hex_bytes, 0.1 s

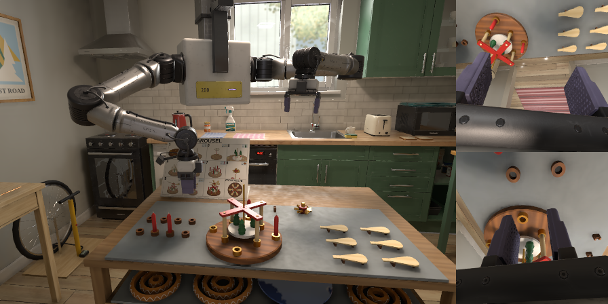R -138 326 853, 0 100 0, 5 0 100, 36. L 260 73 947, -8 99 -8, 90 3 -43, 90. Base. Camera 1360, 0 23 97, 100 1 0

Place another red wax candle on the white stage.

94E7A98328047FC83A9C58008008008008008000AE800800800
